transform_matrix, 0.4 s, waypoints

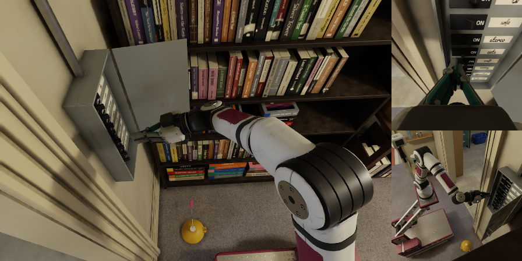R 667 -460 1243, 94 -1 -35, -1 -100 0, 0. Camera 509 -53 1811, -3 -59 -80, -100 6 -1
matrix: 0.349 -0.014 0.937 0.667 -0.003 -1.000 -0.014 -0.460 0.937 0.002 -0.349 1.243; gripper: 0.000

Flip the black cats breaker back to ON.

matrix: 0.349 -0.014 0.937 0.682 -0.003 -1.000 -0.014 -0.457 0.937 0.002 -0.349 1.239
